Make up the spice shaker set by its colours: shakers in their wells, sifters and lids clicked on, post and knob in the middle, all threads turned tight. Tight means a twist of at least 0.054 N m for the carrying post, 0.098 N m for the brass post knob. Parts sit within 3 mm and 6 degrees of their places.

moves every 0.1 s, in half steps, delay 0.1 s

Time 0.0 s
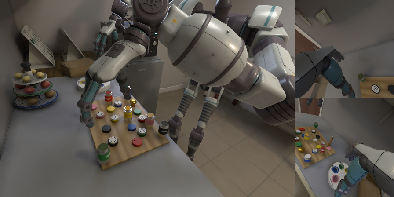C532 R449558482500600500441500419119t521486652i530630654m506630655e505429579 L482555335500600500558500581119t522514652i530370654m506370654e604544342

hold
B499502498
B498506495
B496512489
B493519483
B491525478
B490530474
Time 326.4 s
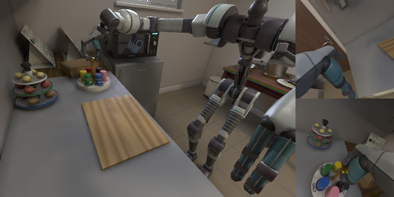C532 R421572480500600498401500511028t522533653i530582654m506581654e514526576 L564555301500600500578500562119t522514652i530370654m506370654e692541308

R497500500504604499500
R497502500504602499500t500513497i499493498m500497499
R500502500503572497500t500506499i500498500m500499500e465522421
R500502500503536497500t501500500i500501500m500501500
Rt501499500
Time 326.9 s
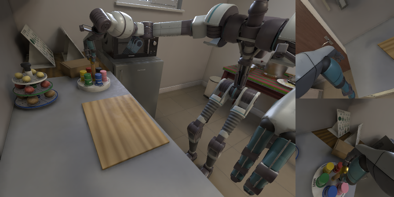C532 R421572480499600499437500577030t521532653i530582655m506582654e503534555 L564556300501600500578500562119t522514652i530370654m506370654e692541308

R501502501501498499500i500501500m500501500
Rt501500500i500501500m500501500
Rt500498500i500503500m500503500
Rt500497500i500505500m500504500
Rt500497500i500503500
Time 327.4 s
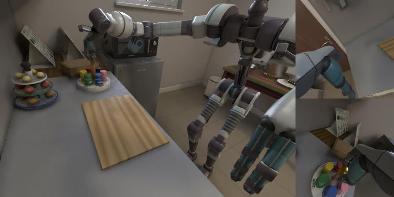C532 R421572480500600500437500578035t522529653i530585654m506584654e502534553 L564555301500600500578500562119t522514652i530370654m506370654e692541308

Rt500499500m500503500
hold
R501498499500496500500
R501500499500478500500
R501500499500440500500t499501500
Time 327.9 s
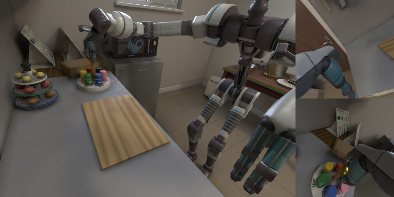C532 R421572480500600500435500576040t522528653i530587655m506588654e503534553 L564555301500600500578500562119t522514652i530370654m506370654e692541308

R503500500500406500500
R504498502499392501500
R504498502497390500500e553452598
R501498501497394500500
R500496500497400500500
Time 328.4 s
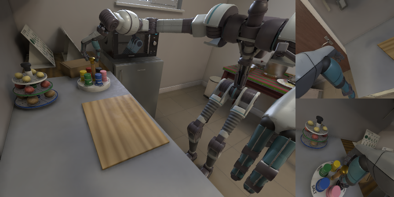C532 R422572480501600501400501505039t521528653i530587655m506588654e511527572 L564555301500600500578500562119t522514652i530370654m506370654e692541308

R500498500496408501500
R501498501494416500500
R501500504496422498500
R500498503497424500500
R499500501497424500500
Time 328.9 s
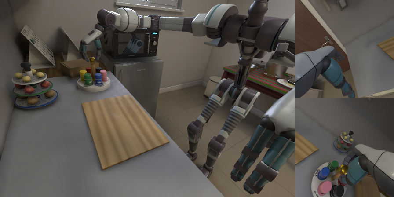C532 R422572480500600501424501435039t521528653i530587655m506588654e518522581 L564555301500600500578500562119t522514652i530370654m506370654e692541308

R499502501497422500500
R499502501499418499500e476522462
R499500501499416499500
R497498500499410499500
R500502500500402497500
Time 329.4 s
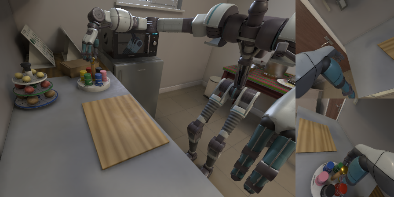C532 R422572481499600500484500401039t521528653i530587655m506588654e513526575 L564555301500600500578500562119t522514652i530370654m506370654e692541308

R499502499501394499500e438522383
R499502499501392499500t500501500m500499500
R499498499501418499500t500505500i500496500m500496500
R500498497503460497500t500506500i500495500m500495500
R501498501504520499500t500501500i500495500m500495500
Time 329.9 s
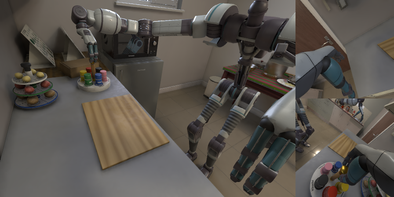C532 R421572481500600499559499420034t521530654i530585655m506585654e500531550 L564556300501600500578500562119t522514652i530370654m506370654e692541308

R503498500503572500500i500498500m500495500e535496585
R504498502500602500500i500501500m500495500
R503498500497608500500m500495500
R501498499497602500500t501506499i500496499m500499499
R501500499499592501500t501512497i500492498m501497498
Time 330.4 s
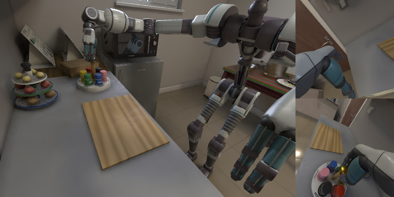C532 R422572480501600501496501400032t521530654i530584655m505581655e508530566 L564555301500600500578500562119t522514652i530370654m506370654e692541308

R501500499497586503500t501517496i499489497m501495497
R501498499497580503500i499491498e534464551
R501498499497578503500m500494498
R500498497499578501500
R500498497499578501500i500490498
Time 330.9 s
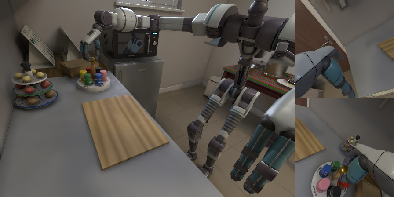C532 R422572480501600500431501428028t521533653i530582654m506582655e517522581 L564555301500600500578500562119t522514652i530370654m506370654e692541308

R499498499500578503500
R499498499501582501500
R499500499501590501500
R499500499501598501500
R499500499501606501500
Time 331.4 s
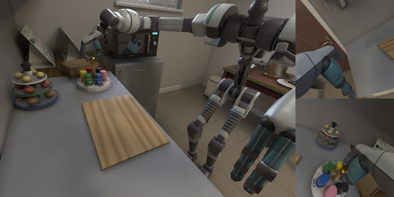C532 R422572480501600499400500492028t521533653i530582655m505582655e515524578 L564555301500600500578500562119t522514652i530370654m506370654e692541308

R499500499503610500500
R497500500504612499500
R499500499504606499500t502511498i499493498m500495499e450538391
R500500500504570499500t500504499i500498499m500499499
R501500499504530499500t499500500i500501500m500501500
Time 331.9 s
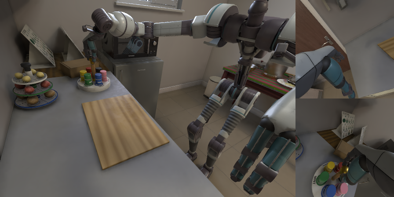C532 R421572480500600498433501574029t521532653i530582655m505581655e504534557 L564556301501600500578500562119t522514652i530370654m506370654e692541308

Rt500499500
Ri500501500m500501500
R500500500t500499500m500501500
Rt500497500i500503500m500503500
Rt500495500i500504500m500504500
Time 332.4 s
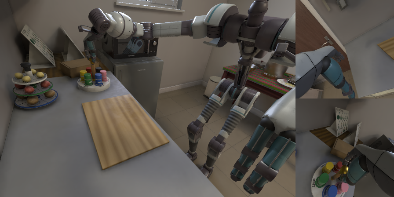C532 R421572480500600500437500578033t521531653i530584655m505584655e502535552 L564555301500600500578500562119t522514652i530370654m506370654e692541308

Rt500497500
Rt500499500
R500500500500498500500t501501500
R500500500500494500500
R500500500500470500500
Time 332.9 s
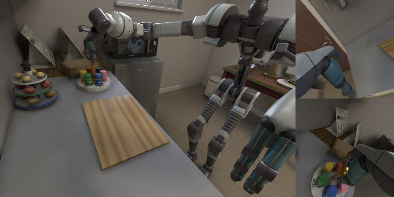C532 R421572480500600500437500577040t521528653i530588655m505588655e502535552 L564555301500600500578500562119t522514652i530370654m506370654e692541308

R500500500499432501500
R503498503499402501500
R506496503497390500500e551454605
R504498502497392500500
R503498500497396500500
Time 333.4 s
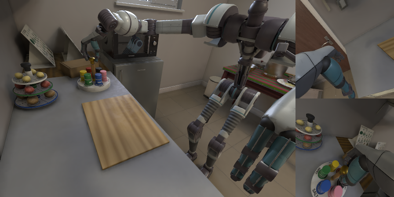C532 R421572480501600501402500520039t521528653i530588655m505588655e510530568 L564555301500600500578500562119t522514652i530370654m506370654e692541308

R501498499496402501500
R500498503496410501500
R500500503497416500500
R500498503497422500500
R499498501496424498500e499496499
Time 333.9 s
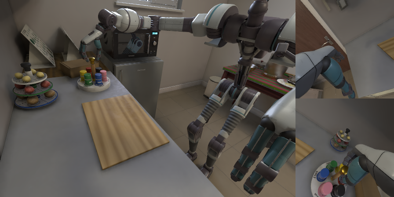C532 R422572480500600502418501443039t521528653i530588655m505588655e517523581 L564555301500600500578500562119t522514652i530370654m506370654e692541308

R500500503496424498500
R499500501499422499500
R500502500499418499500
R499500501499414499500
R499500501499408499500
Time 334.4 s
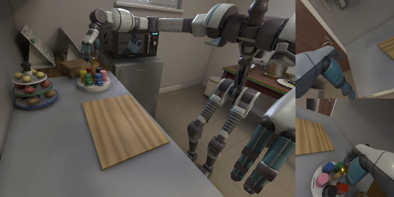C532 R422572480500600500472500404039t521528653i530588655m505588655e514526577 L564555301500600500578500562119t522514652i530370654m506370654e692541308

R500500500501400499500e443526400
R500500500501394499500
R499498499501394499500t500501500i499498500m501497500
R500498497501426499500t500505500i499495500m501494500
R500498497503470497500i500495500m500494500
